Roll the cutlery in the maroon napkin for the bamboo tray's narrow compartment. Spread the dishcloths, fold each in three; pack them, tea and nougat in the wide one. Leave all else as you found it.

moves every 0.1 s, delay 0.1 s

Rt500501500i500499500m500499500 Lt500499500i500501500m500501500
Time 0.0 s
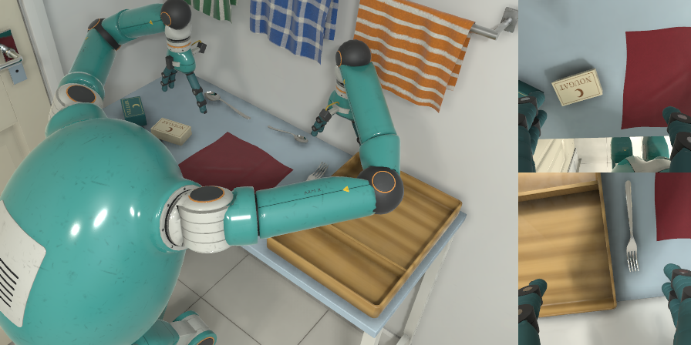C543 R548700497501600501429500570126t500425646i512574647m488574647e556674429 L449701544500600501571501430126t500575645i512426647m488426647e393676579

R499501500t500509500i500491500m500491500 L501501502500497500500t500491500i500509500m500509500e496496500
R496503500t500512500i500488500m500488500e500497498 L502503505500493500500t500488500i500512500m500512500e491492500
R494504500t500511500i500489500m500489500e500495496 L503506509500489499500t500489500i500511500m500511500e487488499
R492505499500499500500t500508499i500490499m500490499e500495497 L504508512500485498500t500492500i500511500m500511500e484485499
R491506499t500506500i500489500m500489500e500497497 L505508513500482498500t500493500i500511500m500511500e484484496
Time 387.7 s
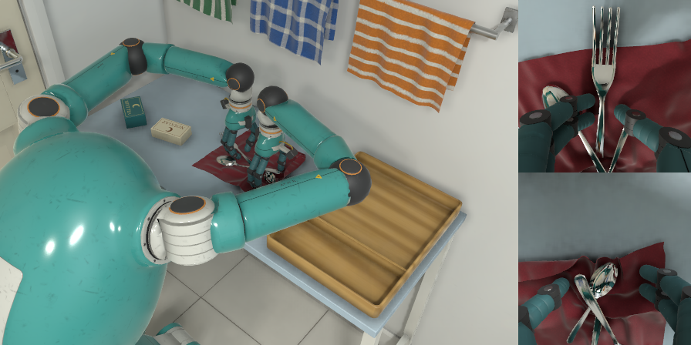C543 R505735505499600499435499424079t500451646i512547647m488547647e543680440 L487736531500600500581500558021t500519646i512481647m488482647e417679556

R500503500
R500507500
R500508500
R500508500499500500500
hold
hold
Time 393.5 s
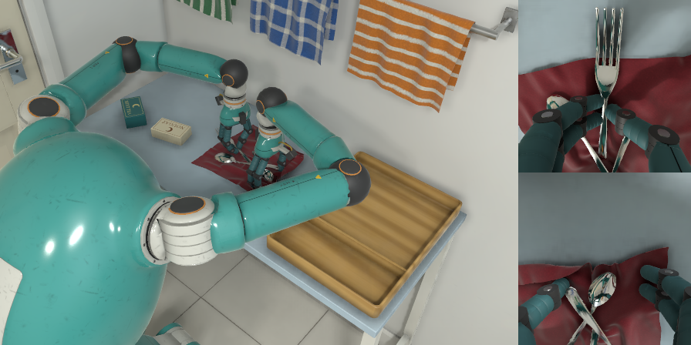C543 R505736505500600500435500424079t500451646i512548646m488547647e543680440 L483736535500600500581500558001t500509645i512491646m488491647e412679558

L497501505
L497501505
L497501505
Rm500502500 L498500504
L498500504
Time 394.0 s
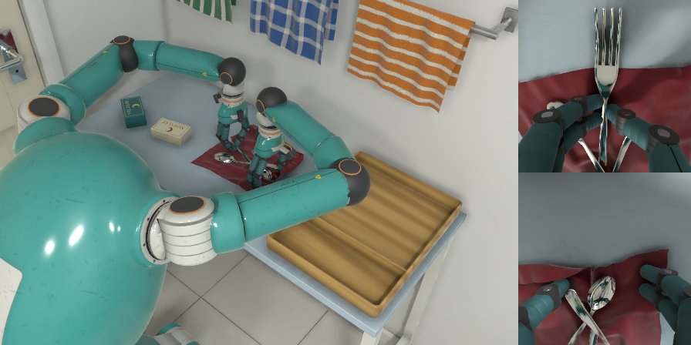C543 R505736505500600500435500424079t500451646i512548647m488547647e543680440 L481736538500600500581500558001t500509645i512491646m488491647e410679559

L498500504
L498500503
L498501503
L499501502
hold
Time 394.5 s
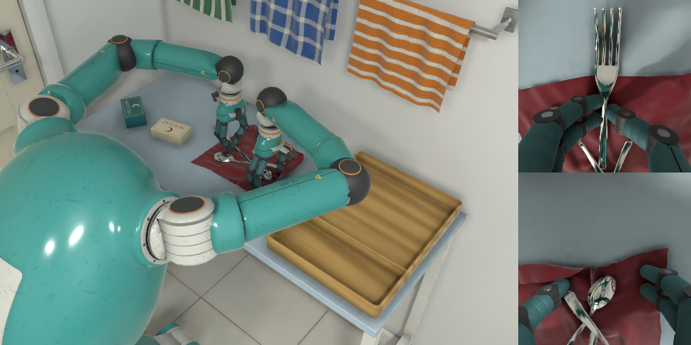C543 R505736505500600500435500424080t500451646i512548647m488548647e543680440 L480736539500600500581500558001t500509645i512491646m488491647e408679559

L500500501
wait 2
Rm500501500
L500501502
L499501503
L498500503
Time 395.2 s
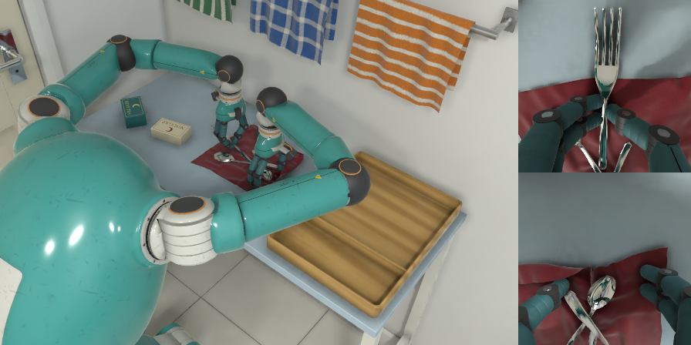C543 R505736505500600500435500424080t500451645i512548647m488548647e543680440 L480736540500600500581500558001t500509645i512491646m488491647e408679560

L497500504
L497500504
Rm500500499 L498500504
Rm500499500 L498500504500501501500
L498500504
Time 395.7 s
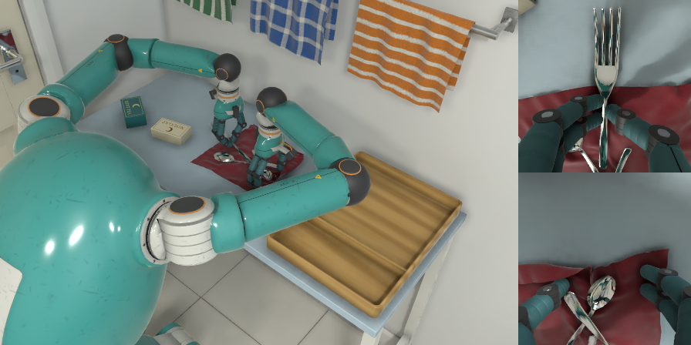C543 R505736505500600500435500424080t500451645i512548647m488548646e543680440 L478736542500600500581500558001t500509645i512491647m488491647e406678560

Ri500500499 L498500504
L499500503
L499500502
R501507499i500501500 L499500503
Ri500500501 L499499503
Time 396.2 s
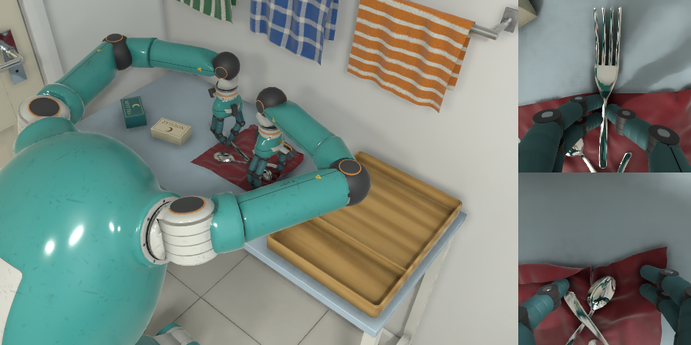C543 R505736505500600500435500424080t500451645i512547646m488548646e543680440 L477736544499600500582501558001t500509645i512491647m488491647e405678561

L499497502
L499496502
L499496502
L500496502
L500496501
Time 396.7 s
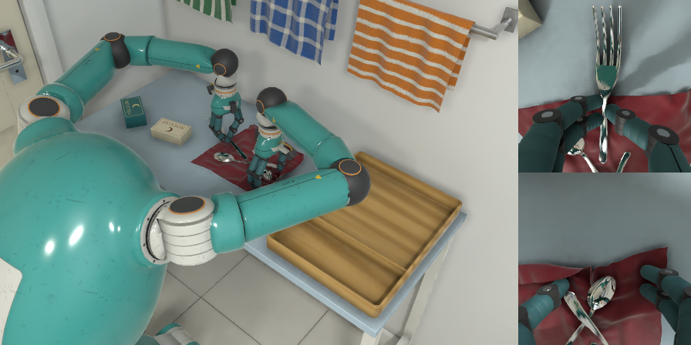C543 R505736505500600500435500424080t500451645i512548646m488548646e543680440 L476734545500600500582500558000t500508645i512491647m488492647e404677561

Rt500499500 L500497501
Rt500500501 Lt500484490
Rt500500501 L501499501i500514493
Rt500500501m500499501 L501501500t500484490
Rt500500499 L500501500
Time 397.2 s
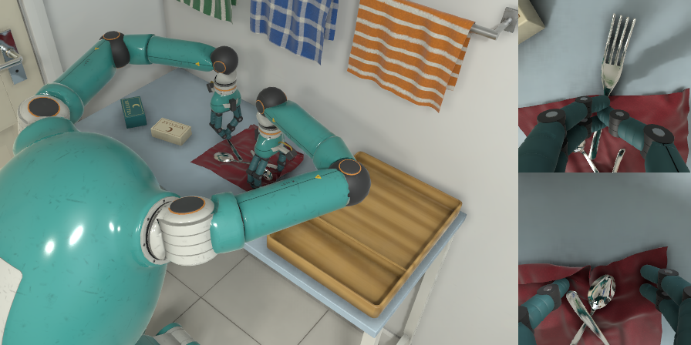C543 R505736505500600500435500424080t500451646i512548646m488548646e543680440 L476733545500600500582500558000t500501642i512498644m488498644e404677561

Rt500500499 L500501500
hold
hold
R501503500t500500501 L501500500500501500500t500485491i500513493m500513493
R502500501 L501500500500503500500t500493495i500506496m500506496
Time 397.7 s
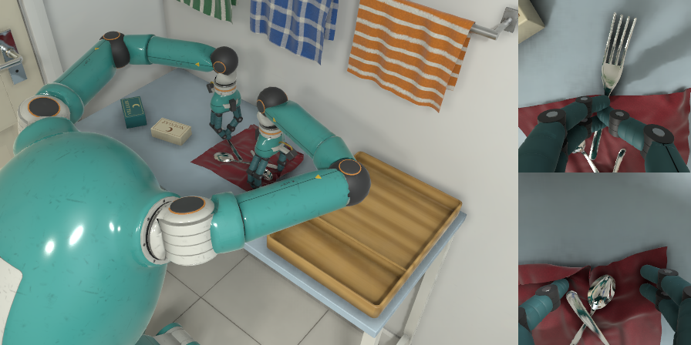C543 R505736505499600500435499424080t500451645i512548647m488548647e543680440 L476733545499600500582500557000t500501642i512498644m488498644e404677561

R502497502m500499500 L501500500500504500500t500508501i500493500m500493500
R501495504500500499500 L501500500500505500500t500518503i500485502m500485502
R499496505m500500499 L501500499500505500500t500517504i500485503m500485503
R496499505 L501500499500505499500i500489502m500489502
R494500505m500501500 L501500500500505499500
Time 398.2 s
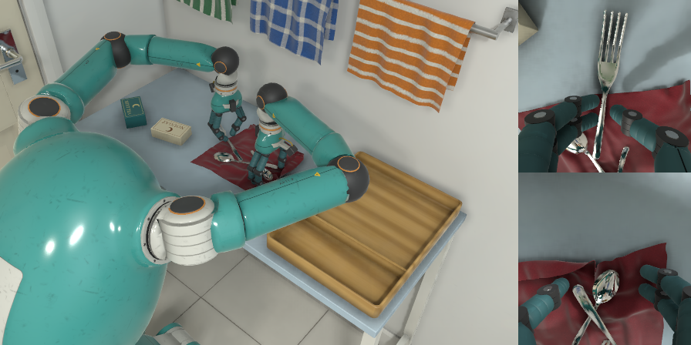C543 R505735507500600499435499424079t500451646i512547647m488547647e542679441 L477733545500600500586500550015t500517645i512484646m488484646e404677561

R494500506m500501500 L500501500500504500500
R494501505 L500501499500503500500
R495501504 L500500500500502500500
L500500500
hold
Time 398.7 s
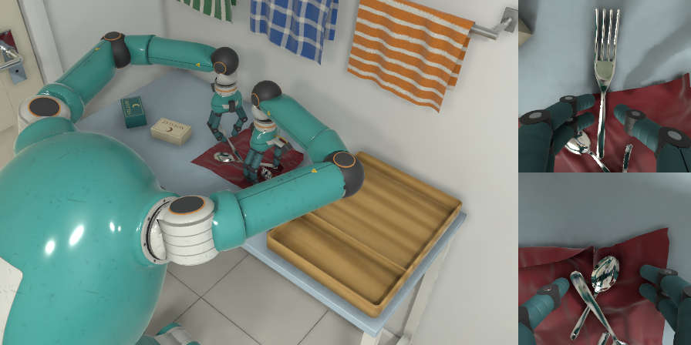C543 R502735510500600499435499424080t500451646i512547647m488548647e541680445 L477733544500600500589500545021t500519646i512481647m488481646e404677561

hold
hold
R498500498
R497500496 L500501500
R495499495 L500502500
R494499494 L500503500
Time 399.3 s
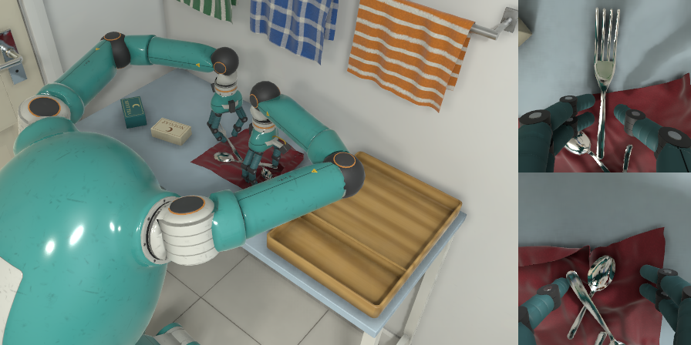C543 R501735509500600499435500424080t500451646i512547647m488548647e541680445 L477733544500600500589500545021t500519646i512481647m488481646e404677561

R494499493 L500503500
R494499493 L500503500500501500500
R494499493 L500503500
R494499493 L500503500
R494499493 L500502500
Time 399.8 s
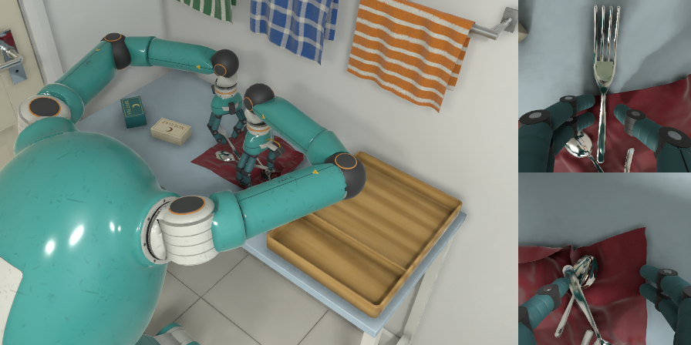C543 R498734505500600499435500424080t500451646i512547647m488548647e541680444 L477735544500600500590500544021t500519646i512481647m488481646e404678561

R494499493 L500502500
R494499494 L500502500
R495499495 L500502500
R496499496501500501500 L500502500
R497499497
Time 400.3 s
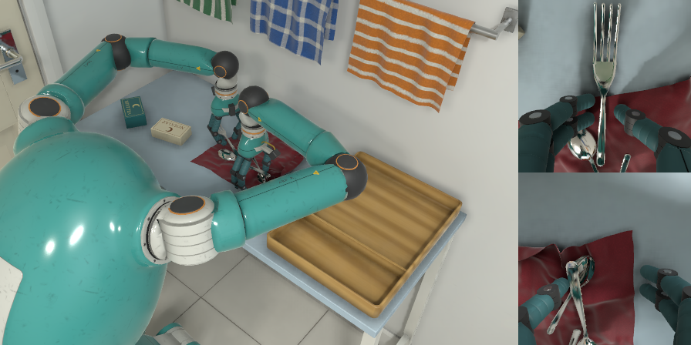C543 R495733502500600500435500424080t500451646i512547647m488548647e542679443 L477736544500600500590500544021t500519646i512481647m488481646e404678561

hold
hold
hold
L500500500
hold
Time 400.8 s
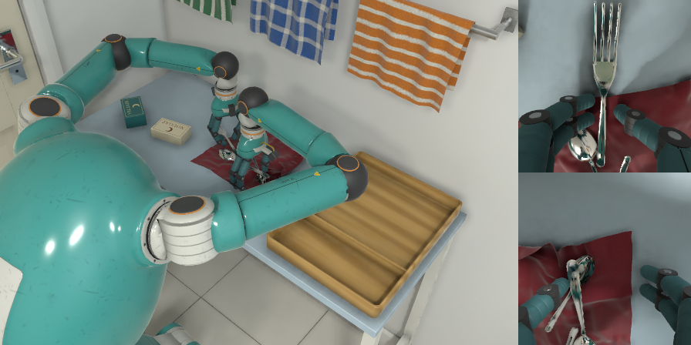C543 R494733501499600500435500424080t500451646i512547647m488548647e542679442 L477736544500600500590500544021t500519646i512481647m488481646e404679561

hold
R501499502498500501500t500504500i500496500m500496500 Lt500495500i500504500m500504500
R502497504496500502500t500505500i500495500m500495500 Lt500494500i500505500m500505500
R504495506495500504500m500495500 Lt500494500i500505500
R505494508494500505500t500503500i500496500m500496500 Lt500494500i500505500m500505500
R506493509494500505500 Lt500494500i500505500m500505500
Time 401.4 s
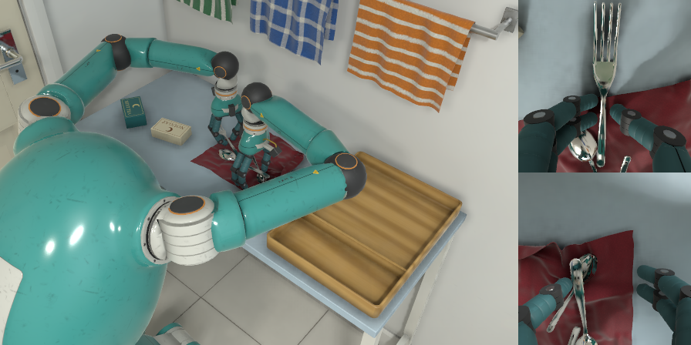C543 R495732502496600495435494424072t500455646i512543647m488544647e541679444 L477736544500600500590500544012t500514646i512485647m488485647e404679561

R505493509494500505500i500499500 Lt500494500i500505500m500505500
R505493509494500506500t500505500i500496500m500496500 L499501500t500499500i500505500m500505500
R506494508494500505500t500502500i500498500m500498500 Lt500495498i500503499m500503499
R505495508494500505500i500500499m500501500 Lt500490496i500507497m500507497
R504495507494500504500t500499500i500501500m500501500 L500501500t500486494i500509496m500509496
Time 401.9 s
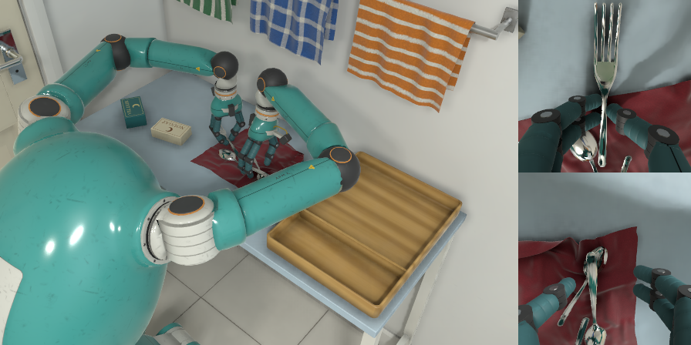C543 R498728507486598483437478426064t500459646i512540647m488540647e538679449 L477736544500600500590500544004t500510646i512489647m488489647e404679561

R503496505496500503500m500501500e496494506
R502497503497500502500e497492504 Li500509496
R502498502e498496503
Re499499502
hold
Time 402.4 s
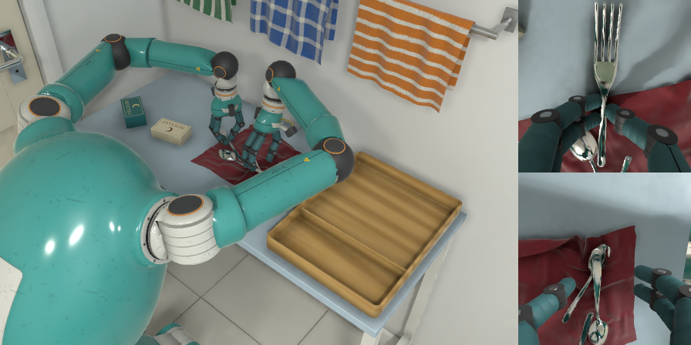C543 R499726509480595476438469428065t500458646i512541647m488541647e536677452 L477736544500600500590500544002t500509646i512490647m488489647e404679561

hold
hold
R498500503 L499501501
R497500507 L499501502
R496500510 L498501503
R496500511 L498501504
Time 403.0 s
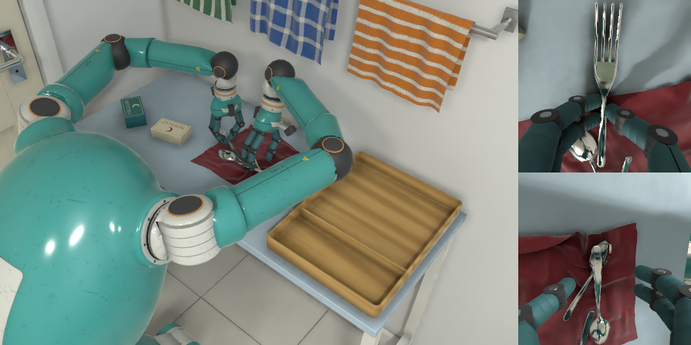C543 R499726511481595476438469428065t500458646i512541647m488541647e535677454 L476736545500600500590500544002t500509646i512490647m488489647e404679561

R495501512 L498501505
R496501512501500501500 L498501505
R496500511 L498501505
R496500510 L498501505
R495501509 L498501505500499501500
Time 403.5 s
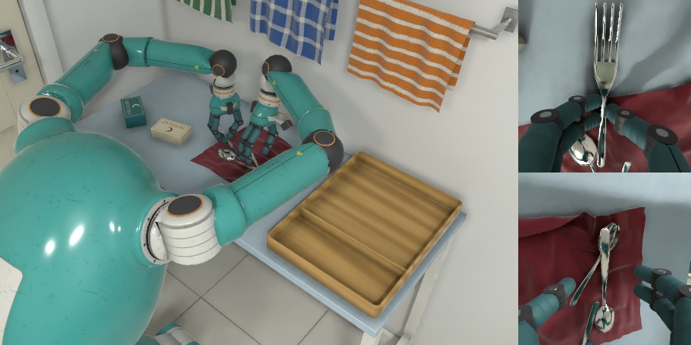C543 R496726517480595477438469428065t500458646i512541647m488541647e531677459 L475736547500600500590500544002t500509646i512490647m488489647e402679561

R496501509 L498501505
R497500508 L498501505501500500500
R497500507 L497501505
R497501507 L497501504
R496502506 L498501504
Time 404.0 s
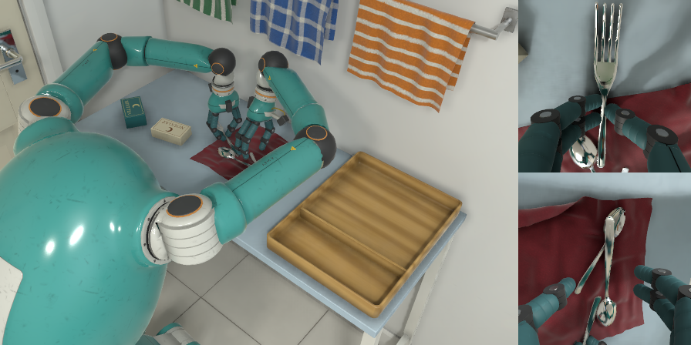C543 R494726522480595477438469428065t500458646i512541647m488541647e528677463 L474736549500600500589500545002t500509646i512490647m488489647e401678562

R497501505 L498501504
R498501505 L498501505
R498501504 L498501505
R498501503 L498501505
R499501502 L498501505
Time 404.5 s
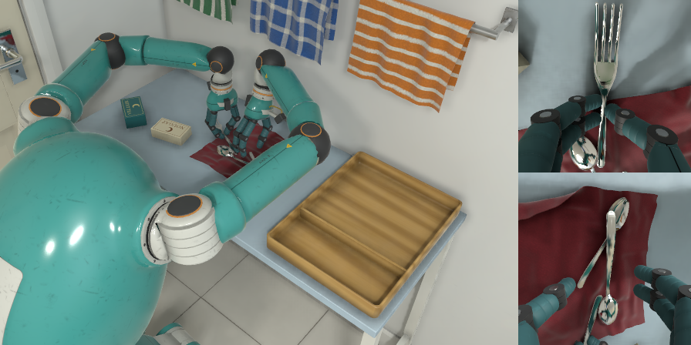C543 R493727524480595477438469428065t500458646i512541647m488541647e525677466 L473736551500600500590500545002t500509646i512490647m488489647e400678562

R499502502 L498501505
R499504502 L498501504
R499507501 L498501504
R499508500 L498501504
R498508499 L498501504
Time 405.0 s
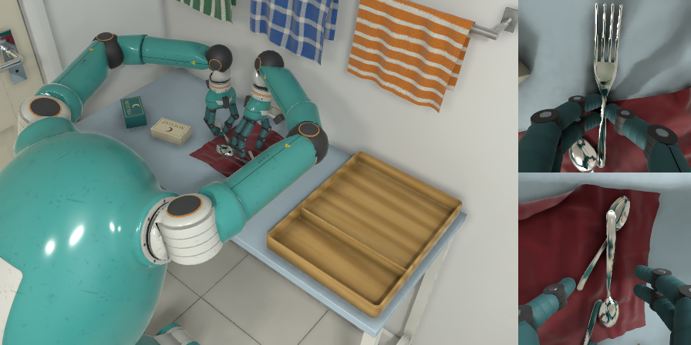C543 R492729525480595477438469428065t500458646i512541647m488541647e524678466 L472736554500600500590500545002t500509646i512490647m488489647e398678563

R499507500 L498501503
R500505500 L499501502
hold
L500501501
hold
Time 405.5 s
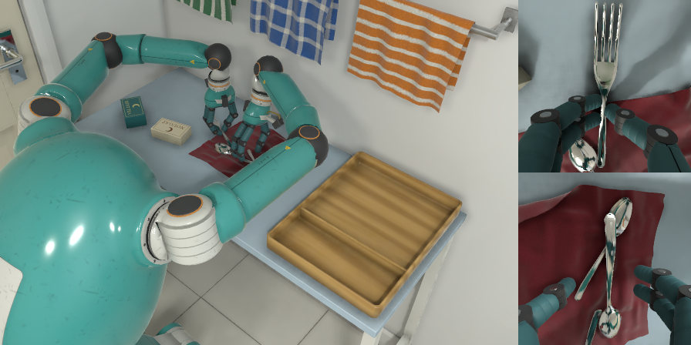C543 R492732525480595477438469428065t500458646i512541647m488541647e525680466 L471736555500600500589500545002t500509646i512490647m488489647e397678563

hold
R498500499
R497500497
R496500495
R495500493
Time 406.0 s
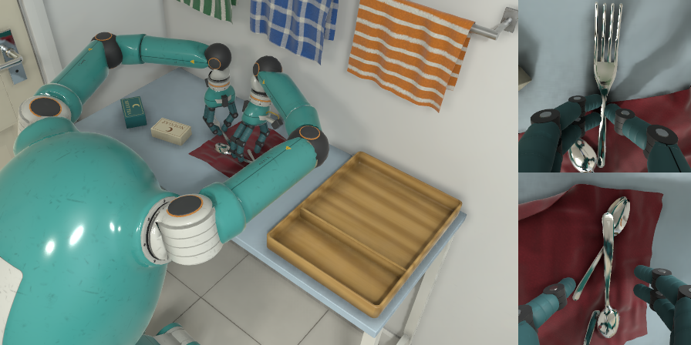C543 R491732524480595477438469428065t500458646i512541647m488541647e525680466 L471736555500600500589500545002t500509646i512490647m488489647e397678563

R494500493
R494501493
R494501493
R494500493
R495500494
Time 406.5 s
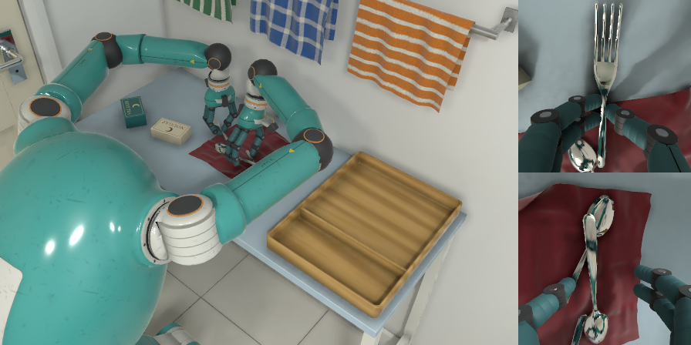C543 R488732520480595477438469428065t500458646i512541647m488541647e527680464 L471736555500600500589500545002t500509646i512490647m488489647e397678563

R496500495
R496500496
R497500497
hold
hold
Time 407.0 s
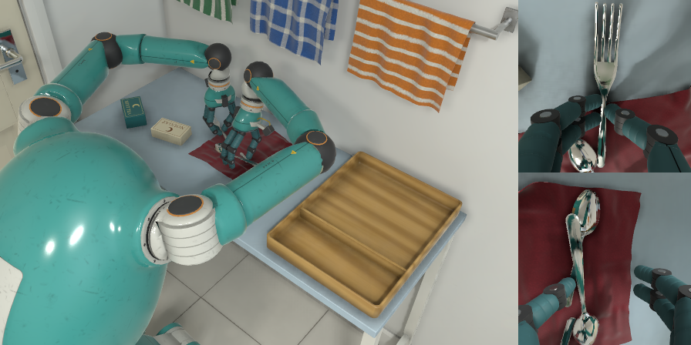C543 R485732518480595477438469428065t500458646i512541647m488541647e528680463 L471736555500600500589500545002t500509646i512490647m488489647e397678563

hold
hold
hold
hold
R505494499t500493500i500507500m500507500
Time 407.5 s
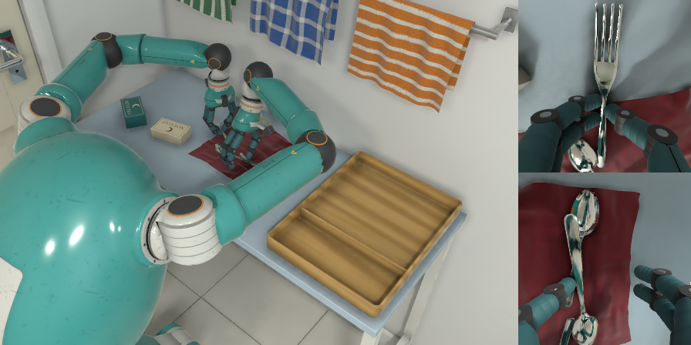C543 R485732518480595477438469428065t500458646i512541647m488541647e528680463 L471736555500600500589500545002t500509646i512490647m488489647e397678563

R510488498
R512487497501500499500
R512489496502500498500
R510493495504500496500
R508497494506500494500
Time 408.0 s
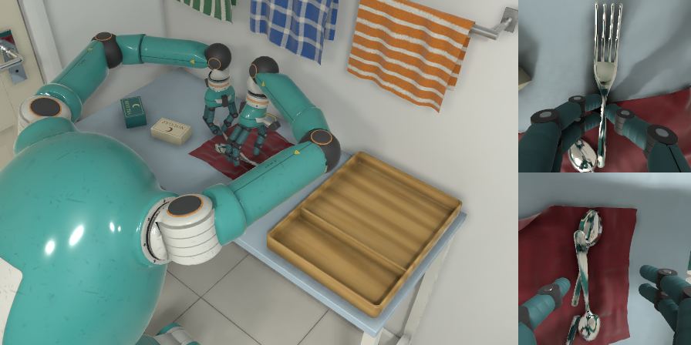C543 R490727516481596478438471427078t500452646i512547647m488547647e531677460 L471736555500600500589500545002t500509646i512490647m488489647e397678563

R506500495508500493500
R506500495508500493500
R506500495508500493500 L500500500
R505500496508500493500
R504500496508500493500
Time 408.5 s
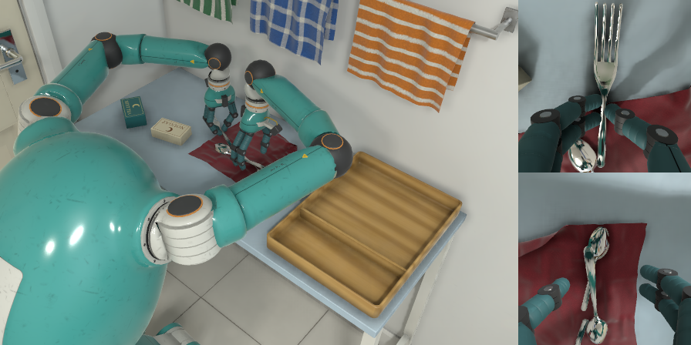C543 R494726514494599492435490424079t500452646i512547647m488547647e536675453 L471736555500600500589500545002t500509646i512490647m488489647e397678563

R504500495508500493500
R504500496508500493500
R504500496508500493500
R503501497508500493500
R502501497507500493500
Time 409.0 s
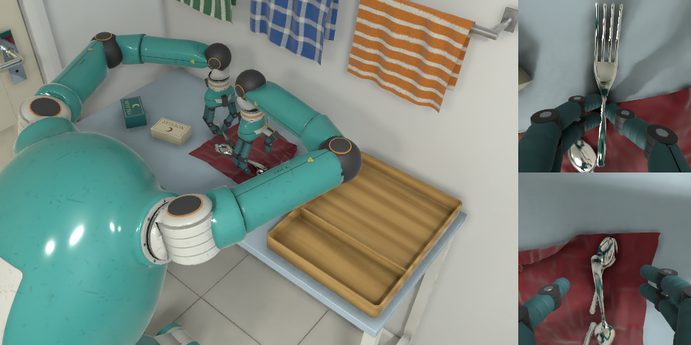C543 R497726512507599508436511424079t500452646i512547647m488547647e539673448 L471736555500600500589500545002t500509646i512490647m488489647e397678563

R501500497507500493500
R501500498508500493500
R501501498508500493500
R501502498508500494500e501498497
R500506499505500496500
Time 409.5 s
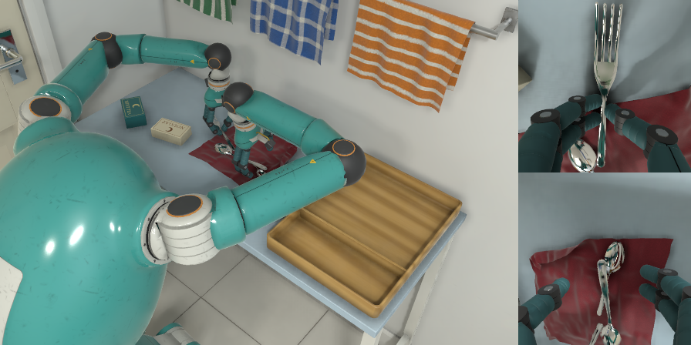C543 R498726511520595523438531428079t500452646i512547647m488547647e540672445 L471736555500600500589500545002t500508646i512490647m488489647e397678563

R500510500503500497500 L500500500499500500500
R500513500
R500513500
R500508500
hold
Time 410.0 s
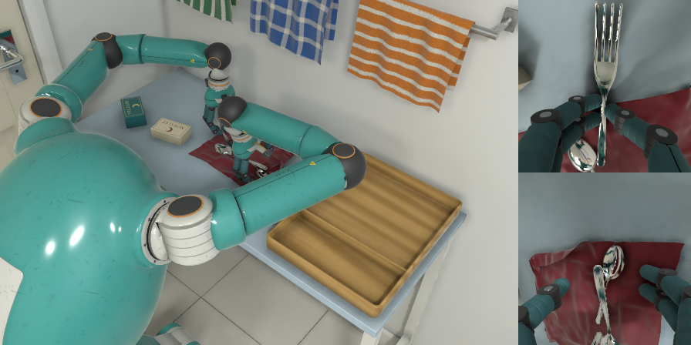C543 R498731511525593528440538430079t500452646i512547647m488547647e541674445 L471736555500600499590501545002t500508646i512490647m488489647e397679563

hold
R501501497m500501500
R502501494
R504501490
R505501488
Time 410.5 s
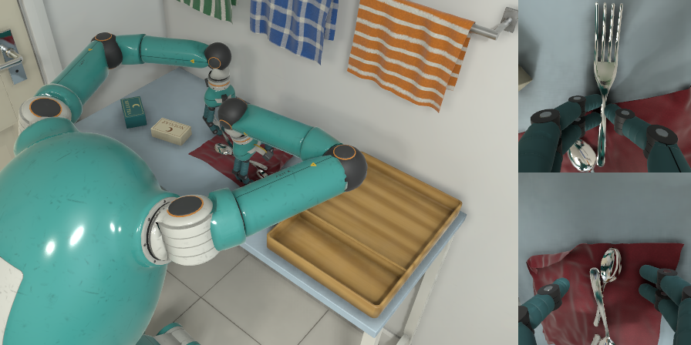C543 R498732509524593528440537429078t500452646i512547647m488547646e541674444 L471736555500600499589500545002t500508646i512490647m488489647e397679563

R505501487i500502500m500502500
R504501487
R504501487
R505501487
R505501488e504495488
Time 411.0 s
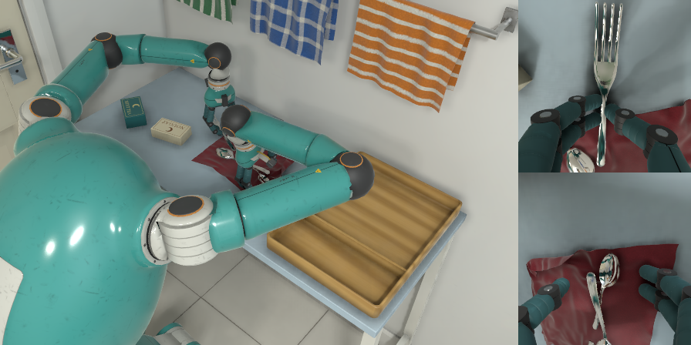C543 R500732503524593529440538430078t500452646i512547647m488547646e544674438 L471736555500600499589500545002t500508646i512490647m488489647e397679563

R504501490i500503500m500503500
R503501492
R502501494i500501500m500501500
hold
R501501499
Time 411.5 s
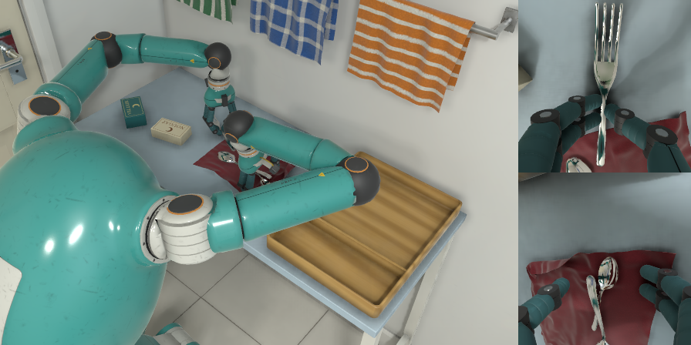C543 R502732498524593529440538430079t500452646i512547647m488547646e545673433 L471736555500600499589500545002t500508646i512489647m488489647e397678563

hold
hold
hold
Rm500502501
Ri500502500
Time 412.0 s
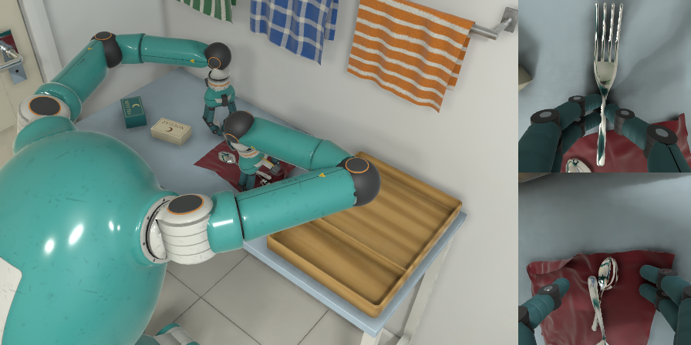C543 R502732498524593528440537430079t500452646i512547647m488547646e546673433 L471736555500600499589500545002t500508646i512489647m488489647e397678563

R501495499t500508500i500492500m500492500 Lt500494497i500505498m500505498
R502485498500500500500t500511500i500488500m500488500 Lt500501500i500501500m500501500
R503483498500504501500t500511500i500488500 Lt500502500i500499500m500499500
R503491497499512503500t500511500i500488500m500488500 Lt500502500i500497500m500497500
R504497497499516505500t500511500i500488500m500488500 Lt500503500i500496500m500496500
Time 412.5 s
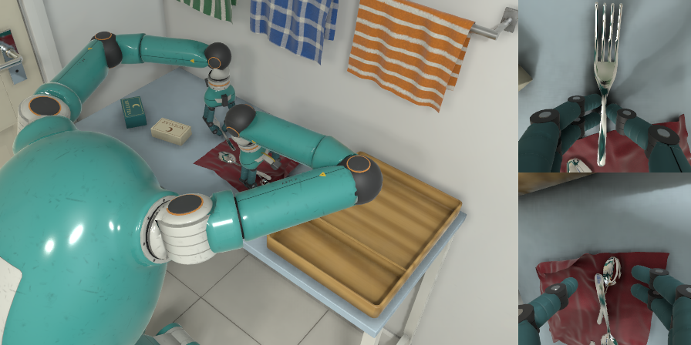C543 R503727497524593527436536432057t500462646i512537647m488536647e546670431 L471736555500600500589500545005t500510646i512488647m488488647e397678563

R503499496499517505500t500502500i500498500m500498500 Lt500507500i500494500m500494500
R503500495499518505500t500507498i500495499m500495499 L500500501i500497500m500496500
R502500496499518505500t500502500i500499500m500499500 Lm500499500
R502500496499518505500t500506499i500495499m500495499
R501500495499517505500t500502500i500498500m500497500e500497499
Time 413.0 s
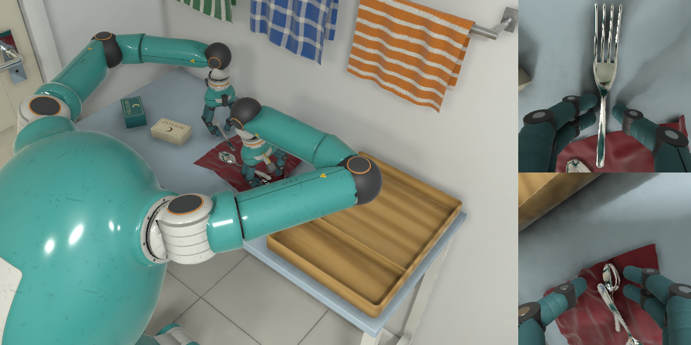C543 R505726494522596517414528458040t500471645i512528646m488528647e546671432 L471736555500600500589501545017t500517646i512483647m488483647e397678563

R501500495499517505500t500503500i500498500
R500500495499517505500t500506498i500495499m500495499 L500499500501500500500
R500500495499517505500t500501500i500499500m500499500
R500500495499518505500t500498501m500501501
R499500494499518505500m500502501
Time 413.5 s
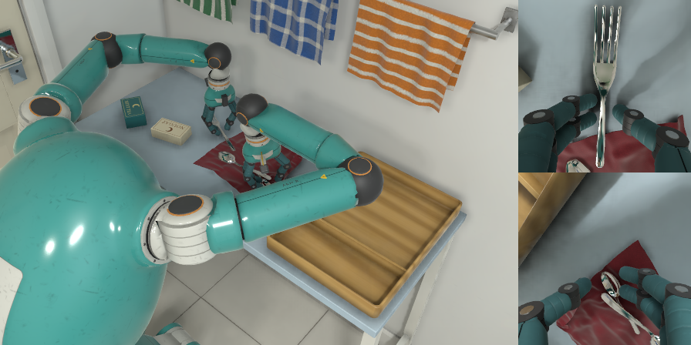C543 R505727491517598509402518488031t500476644i512524646m488524646e546670431 L471736555500600500589500545017t500517646i512483647m488484647e397678563

R498500494499517505500i500501501
R498500494499517505500
R498500494499517505500
R498500495499518505500 L500500501
R497500495499518505500
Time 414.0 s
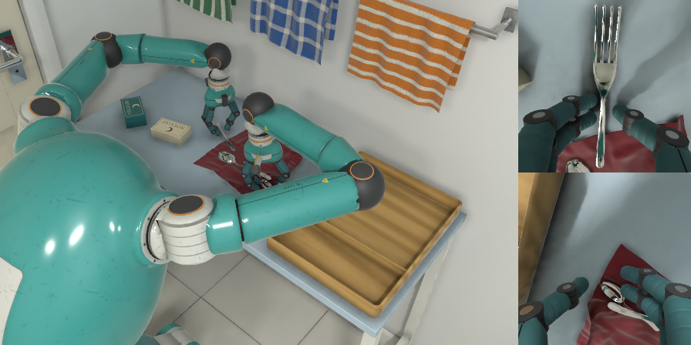C543 R504727488509600503403508521035t500473646i512526647m488525647e547671428 L471736555500600500589500545017t500517646i512483647m488484647e397678563

R496500494499516505500
R496500494499515504500 L499500500
R496500495499513503500
R497500497500509503500
R499500498500505502500e500497497
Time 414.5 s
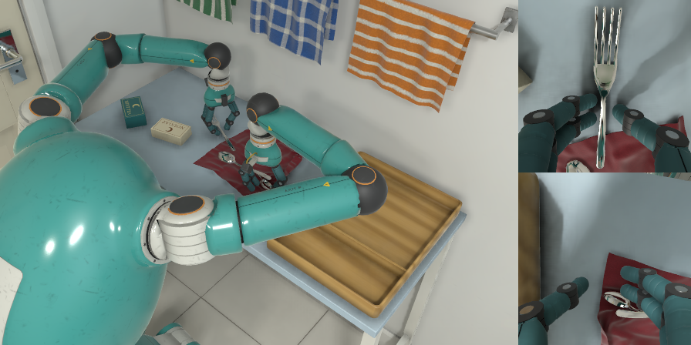C543 R501726485502600500412501548035t500473646i512526647m488525647e547672426 L471736556500600500589500545017t500517646i512483647m488484647e397678563

R500500499500502501500
hold
hold
L500501500500500499500
L500502500
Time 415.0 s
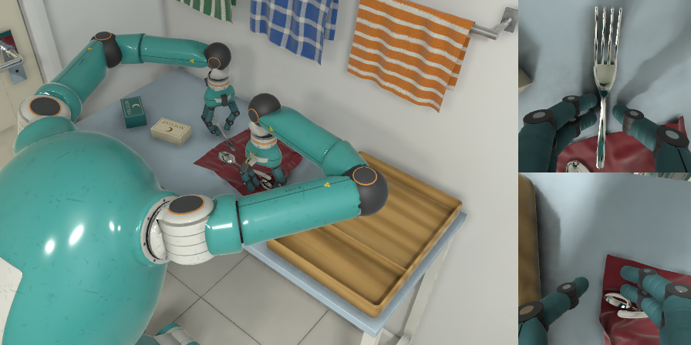C543 R501727484500600500414500551035t500473646i512526647m488525647e547671425 L471736556500600500589500545017t500517646i512483647m488484647e397678563

L500502501
L500503501
L499504501
Li500501499m500500499
R500501501 Lt500499499
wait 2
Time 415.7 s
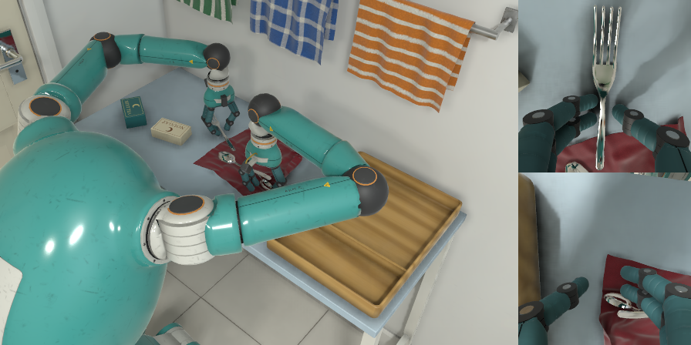C543 R501727484500600500414500551035t500473646i512526647m488525647e547671425 L471737556501600501590499545016t500517645i512485646m488484646e396678563

Li500499501m500500501
Lt500498499i500500501m500501500
Lt500495498i500503499m500503499
Lt500492497i500505498m500505498
hold
L500500500
Li500502500m500502500
Lt500498500m500502500
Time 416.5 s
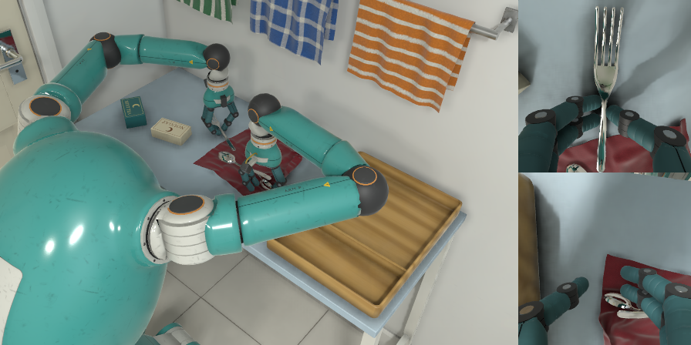C543 R501727485500600500414500551035t500473646i512526647m488525647e547671425 L471737556500600500589499545005t500510643i512489645m488488645e396679563

Li500502500
Lt500497500m500503500
Lt500496499i500503499
L500501500m500504499
Lt500496499i500504499
L500502500
Lm500504499
Lt500495498
Li500504499
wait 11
L501498499
L502493497
L505489492499496500500
L508489485499492501500
